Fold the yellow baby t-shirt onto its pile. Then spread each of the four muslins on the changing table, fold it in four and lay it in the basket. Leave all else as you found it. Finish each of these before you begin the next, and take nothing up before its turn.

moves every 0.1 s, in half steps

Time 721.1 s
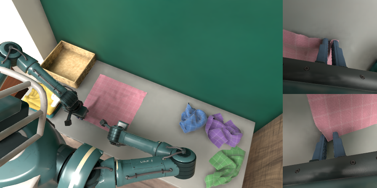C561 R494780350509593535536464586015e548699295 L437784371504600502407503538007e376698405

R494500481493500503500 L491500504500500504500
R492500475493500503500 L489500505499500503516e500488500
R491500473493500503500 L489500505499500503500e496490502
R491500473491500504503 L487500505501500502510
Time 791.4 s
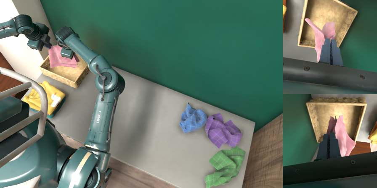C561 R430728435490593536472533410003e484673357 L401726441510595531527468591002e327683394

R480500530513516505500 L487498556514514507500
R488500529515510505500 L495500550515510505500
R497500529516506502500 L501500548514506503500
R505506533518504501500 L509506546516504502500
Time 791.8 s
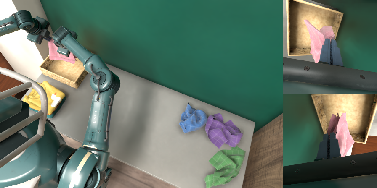C561 R428728441491588547464541416003e481674358 L399726452509592539535460585002e329683395

R509514537520502500500 L514512548520500502500
R514524544523502499500 L518522547524498501500
R517530549525502498500e492514506 L518530547526498500500e514510507
R515532546523502497500 L516534543526500500500e512514508
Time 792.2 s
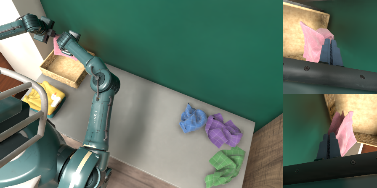C561 R431733451492579561463554425003e480677359 L402730462508584554536447577002e332686397

R515532541521502498500 L516534537523500499500e509514505
R514532533519500498500 L513534531520500496500
R512532528516500497500e505544507 L512530528517500493500
R508528525514500498500e518568506 L510528524513502495500
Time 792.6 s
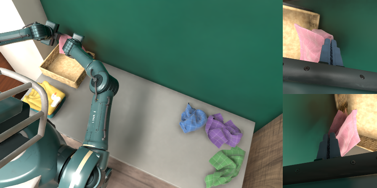C561 R433740458494570571464565433003e479683360 L405738470510575566534435568002e334689399

R508530523514502498500e515578505 L509530522511502495500
R509530520513502499500e507570501 L508532518511500495500e503512503
R506528515511502500500e502556499 L506528515509500496500e505522502
R506518508e503536497 L504516509
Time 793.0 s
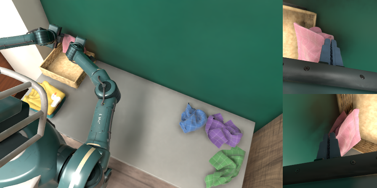C561 R435747463495564577463570439003e481698360 L407744474512569571533429563002e336693399

R501506502e500512500 L501506502502500499500
R500500500502500499500
hold
hold
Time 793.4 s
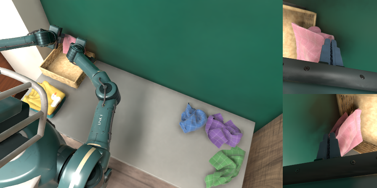C561 R436748463496563578463572441003e481700360 L407745474513568572532429562002e336694399

hold
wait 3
R499502498 L500504500
R498516494496500502500 L498522494496500502500
R492532486490498502500e500530496 L493540483493500503500
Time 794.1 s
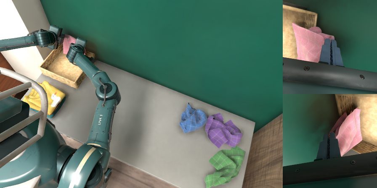C561 R435749462495563577463571440003e481701360 L407747474512569571533429563002e336695399

R481530460481498502500e508534494 L484530457482500503500
R474520435473498503500e519520494 L472512434471500504500
R475512435472498501500 L472502434470502502500
R478518448473500498500 L477508445474502500500
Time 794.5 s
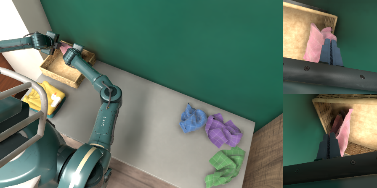C561 R431754451493576565463559428003e484705359 L402751462511580559534442574002e330694397

R483524459475500498500 L480514454477502501500
R484526463475500498500 L484518457477502501500
R485530465474500500500 L484522457475500502500
R486532467472500501500 L482528458472500505500
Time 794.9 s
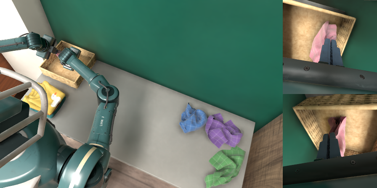C561 R427760443494587550464545418003e480706360 L398755452511589543535456582002e327694395

R487534469471498504500 L481536460473500507500
R488536471472498505500 L484538463473500507500e503500503
R490538472476498504500 L486540467475500506500
R492534475477498501500 L488538472478500505500
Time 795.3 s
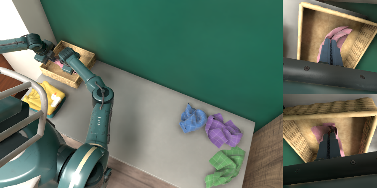C561 R425767436491595531464526410003e474709360 L395762444507597525537475589002e327694395

R491532480479500502500 L490542476481500506500
R494530485484500503500 L493540483484500504500
R497526488488500503500 L497540488486500504500
R496522491491500504500 L499538492491500504500
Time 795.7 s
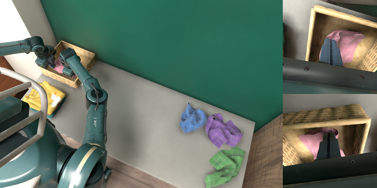C561 R423774433489598518464513408003e468711359 L393771440503599512538487592002e329697396

R498520494494500502500 L498538494493500503500
R498516496496498502500 L499534498
R499510498 L500520500498500501500
R500502500498500501500
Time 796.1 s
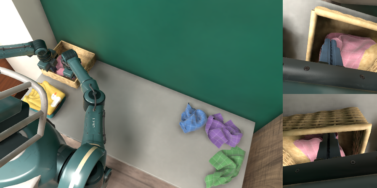C561 R423777432487598515465510407003e466713358 L393778439502600509538491592002e331700397

hold
hold
R496500491498500501500 L498502496498500501500
R493500483496500502500 L497502493494500502500
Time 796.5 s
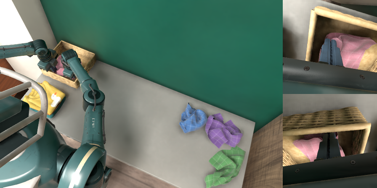C561 R422777431487598514465509407003e466713358 L393778439501600508538492592002e332700397

R494502481494500502500 L497502493494500502500
R496500484496500502510 L498502496496500502510
R497500493498500501506 L498502496498500501506
R498500496500500500505 L499500498500500500505
